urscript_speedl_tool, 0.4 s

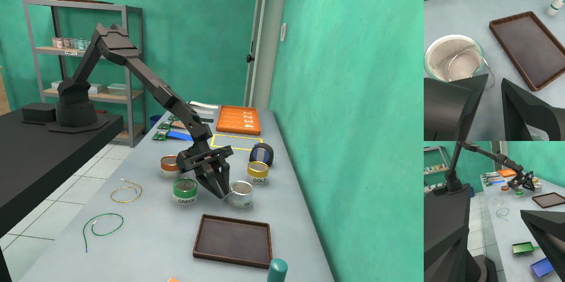R -303 186 158, 24 29 93, 97 -9 -22, 66. L 49 371 536, 45 74 -51, -75 0 -66, 18. Camera 407, 3 40 91, 100 -7 0

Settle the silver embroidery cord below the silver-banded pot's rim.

speedl(in_tool([0.000, 0.000, 0.000, 0.00, 0.00, 0.00]), a=5) # right
rq_move(0) # right
speedl(in_tool([0.003, 0.000, 0.005, 0.00, 0.00, 0.00]), a=5) # left
rq_move(195) # left
